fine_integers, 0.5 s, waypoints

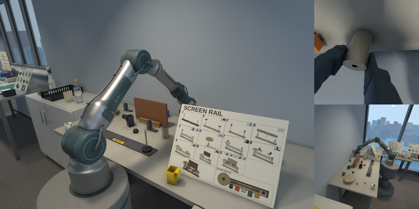R 779 113 54, 56 -16 -81, 28 96 0, 37. Base. Camera -128 -716 588, 55 77 -34, 80 -60 -7
77920,11302,5397,3564,25002,-1145,3685,0,0,0

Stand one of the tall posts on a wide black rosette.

76416,12424,10624,3688,25000,-1186,2888,6,-22,0
